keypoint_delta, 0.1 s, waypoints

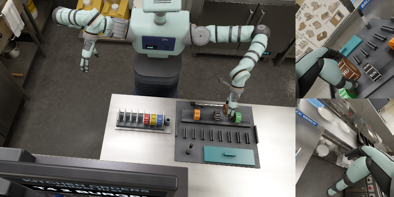R -257 886 698, 0 100 0, -45 0 -89, 81, tips 13 -10 103, 18 89 104, 3 90 105. L 416 1111 572, -2 100 0, 9 0 100, 52, tips 13 -7 105, 20 -71 105, 5 -70 105. Base. Camera 1249, 0 87 50, 100 0 0

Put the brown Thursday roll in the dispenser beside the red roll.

R499500499501501500501501500 L451493499500499485503499514t501479497i500510499m500511498 B500499500
